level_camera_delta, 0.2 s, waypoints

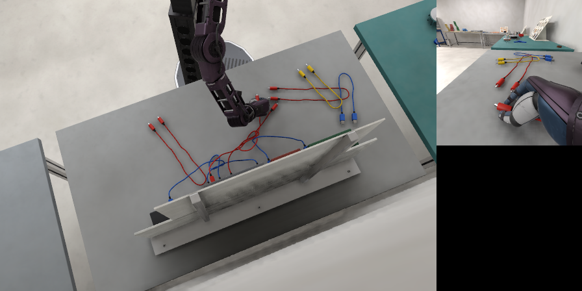R 137 1196 567, -6 78 63, 100 0 9, 6, tips 13 25 104, 13 50 106, 6 37 62, -8 34 56, -18 33 50. Base. Camera 2058, -2 95 30, 100 2 0

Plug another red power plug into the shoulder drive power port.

R499502500500500500498t499499500i500495500m500500499r500500499l500500500 B500500500
